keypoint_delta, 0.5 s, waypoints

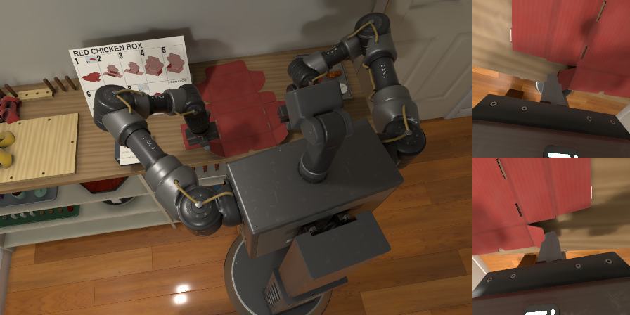R 176 1173 716, -7 100 -2, 97 7 25, 0. L -141 1174 634, 7 100 2, 97 -7 25, 0. Base. Camera 1226, -2 90 45, 100 3 0

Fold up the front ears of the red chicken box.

R536539509449486487448495487 L465539491551485513552494513 B500500500
